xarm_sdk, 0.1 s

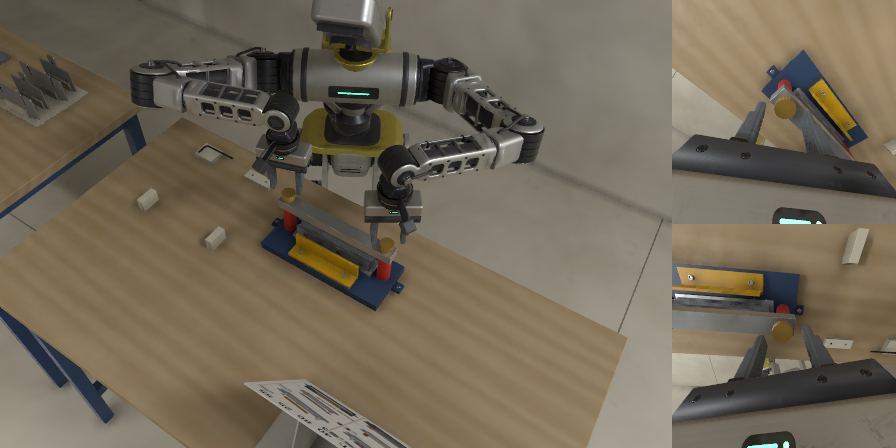R 327 -139 166, 0 0 -100, -22 -98 0, 50. L 455 91 161, 0 0 -100, 7 -100 0, 50. Base. Camera 1222 12 1119, -64 -3 -77, -6 100 1
right.set_servo_cartesian([327.1, -138.6, 166.4, 179.9, 0.1, -12.6])
right.set_gripper_position(387)
left.set_servo_cartesian([455.5, 91.2, 160.8, -180.0, -0.1, 4.0])
left.set_gripper_position(387)
base.move(0.0, 0.0, 0.0)

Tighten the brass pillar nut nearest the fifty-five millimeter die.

right.set_servo_cartesian([323.8, -162.8, 191.6, 179.9, 0.2, -12.7])
left.set_servo_cartesian([447.9, 104.0, 185.4, -179.9, -0.1, 4.1])
base.move(-0.1, 0.0, 0.0)
